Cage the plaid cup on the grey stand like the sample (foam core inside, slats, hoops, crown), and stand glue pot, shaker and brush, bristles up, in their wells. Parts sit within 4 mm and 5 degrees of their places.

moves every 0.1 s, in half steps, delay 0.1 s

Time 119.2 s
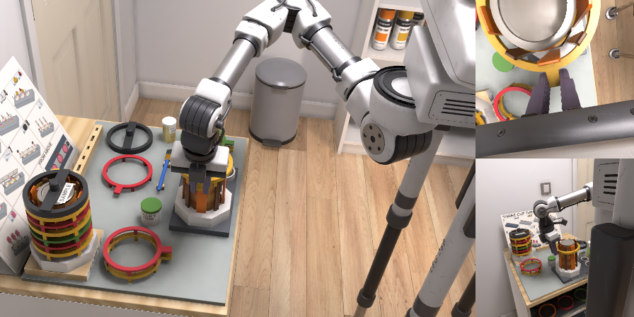C540 R494716474503598522599499490015e536635537

R500574500
R499560498
R500544500
R500530500
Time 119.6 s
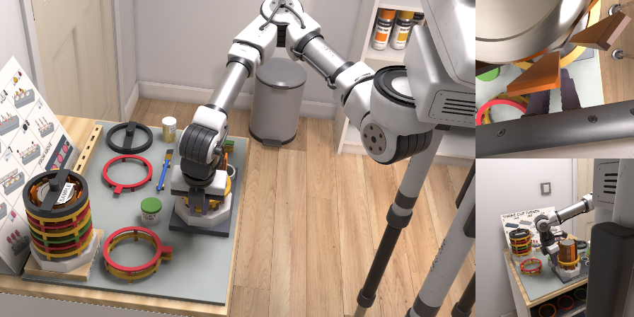C540 R494732474503598522600499490015e532644537

R500520500
hold
hold
R500500500
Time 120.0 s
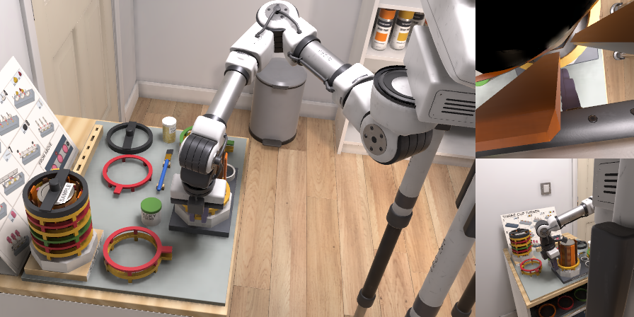C540 R494736474503598522600499490015e531646537

hold
R500500500500500500511
hold
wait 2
R501498497
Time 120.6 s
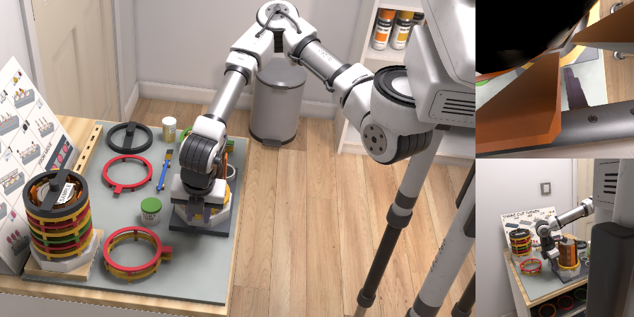C540 R494736474503598522600499490026e531646537

R500482491
R496462484
R488444490
R477436503
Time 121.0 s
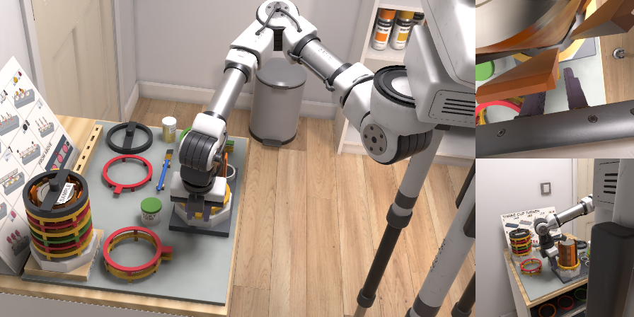C540 R494732472503598522600499490026e531644536

R454444524503502501500
R432458543504504500503
R419470553504504498500
R416474556504504500500
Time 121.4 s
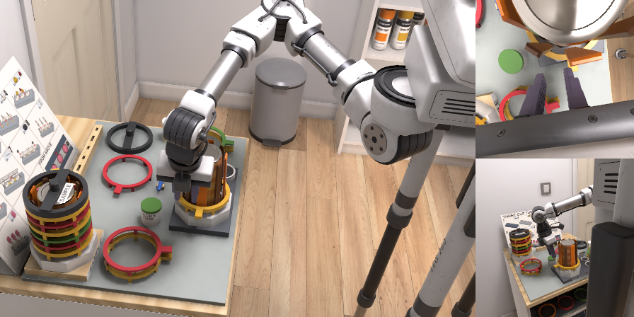C540 R485721476503597523599499489026e532638535

R418474555504504500500
R417476553504504500500
R415478554504504500500
R416480556505504502500
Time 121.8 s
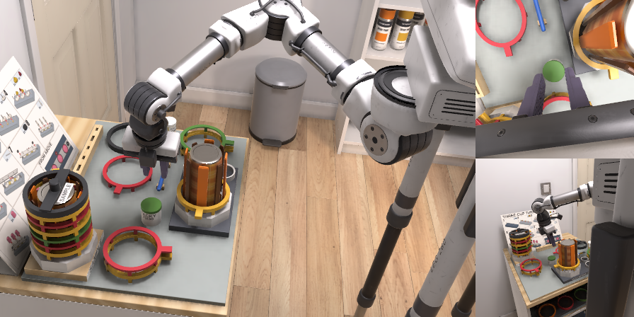C540 R467715488505596526599499486029e530637533

R418488555505504502500e472518481
R421504552e469524478
R438536541503502501500e469532480
R460564527503502501500
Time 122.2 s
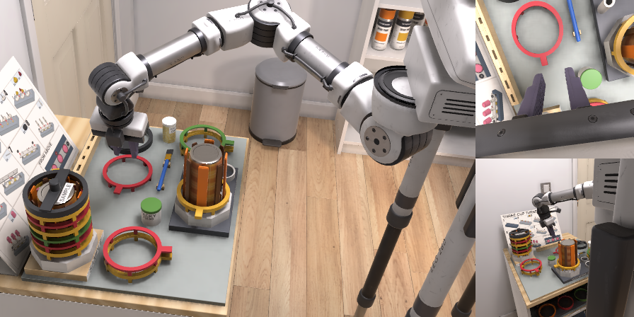C540 R450713500506596528599499483029e524640528

R481578512
R495576503
R500564500
R500548500
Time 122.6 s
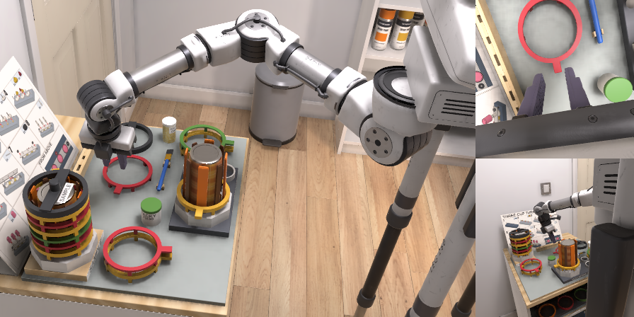C540 R444726503506595529598499482029e519649526

R502528499
hold
hold
R500500500
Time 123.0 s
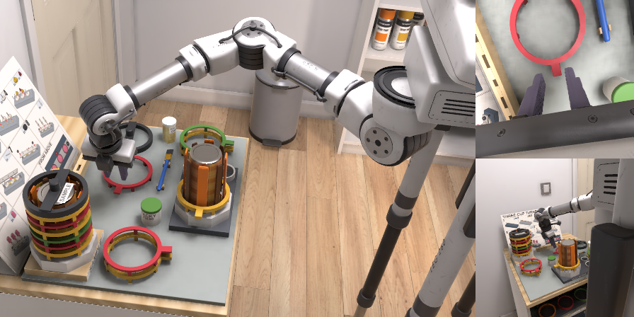C540 R445734503506595530598499482029e519652526

R500502500
R500514500
R500526500
R500536500
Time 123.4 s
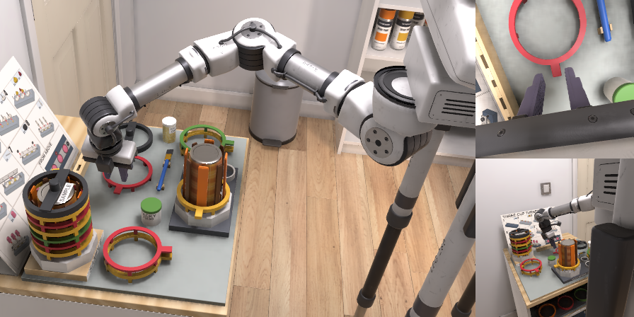C540 R445736503506595530598500482029e519653526

R500538500
R500538500
R500538500
R500534500
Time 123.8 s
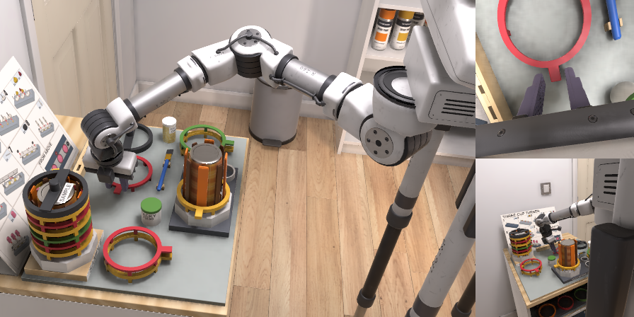C540 R445744503506595530598500483029e518657525

R500530500
R500518500
hold
hold
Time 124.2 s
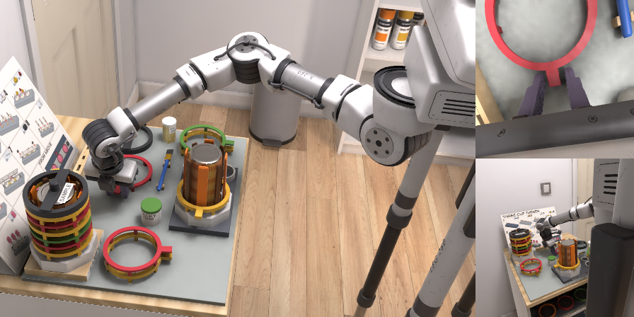C540 R445749503506595530598500483029e517660525

R501498502500502500471
hold
hold
hold
hold
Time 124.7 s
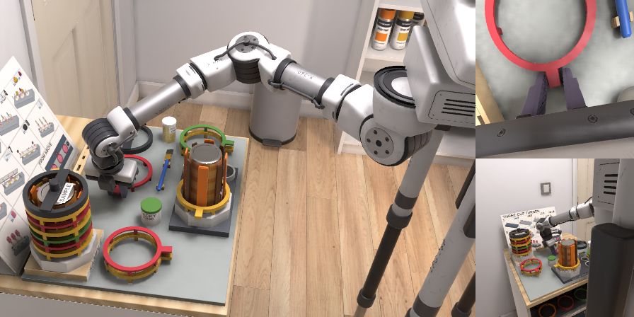C540 R445749504506595530598500482023e517660525

hold
R500498500
R500480500
R500458500
R500430500
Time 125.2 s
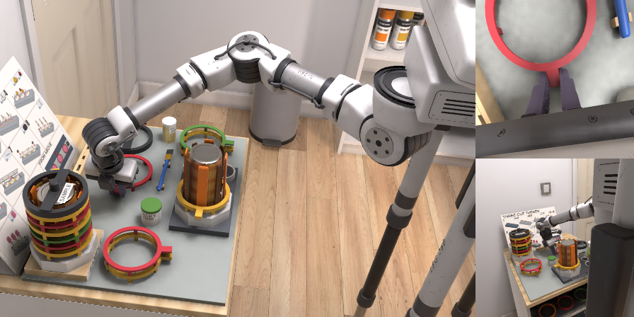C540 R445748504506595530598500482015e517659525

R499412498
R500402500
R502400499
R507402496
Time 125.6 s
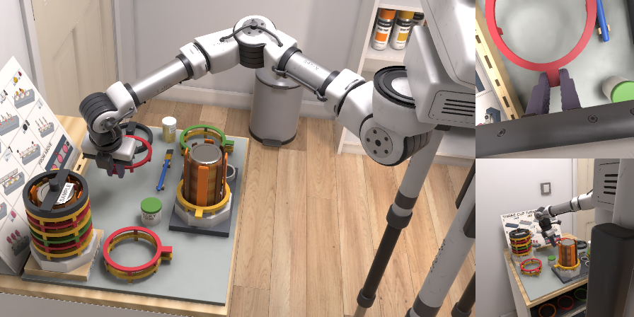C540 R445730503506595530598500482015e519650526

R517406489502498499500
R537416476
R559428466499496498500
R577446456499496498500
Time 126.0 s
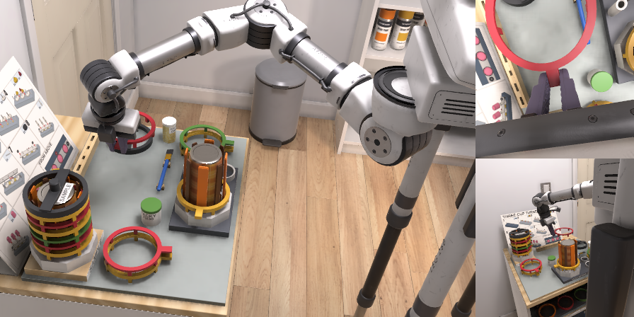C540 R448711501505595530598500482015e523638527

R587460451500496500500
R590472447500496500500e537472519
R592476446499496498500
R592480446499496498500
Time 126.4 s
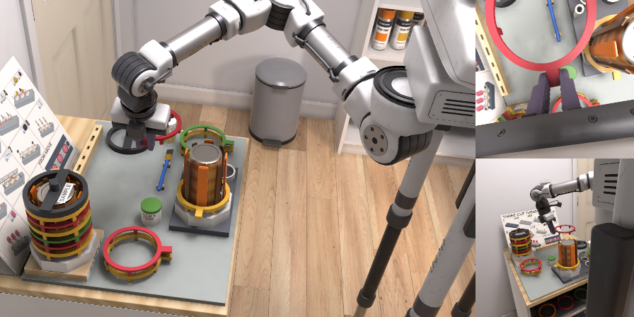C540 R466701491504595530599500486015e532629531

R592482446499496498500
R590490447499496498500
R585498450499496498500
R562514464e501502502
